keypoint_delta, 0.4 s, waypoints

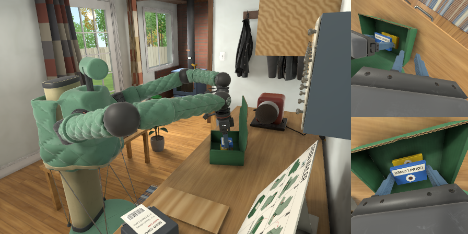R 230 502 1023, 14 99 1, 14 -3 99, 83. L 236 439 1178, -7 91 -41, 16 42 89, 28. Base. Camera 570, -1 34 94, 100 4 0

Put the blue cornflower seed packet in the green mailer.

R503527500499500484504499516 L500500499501501502501501502 B500500500
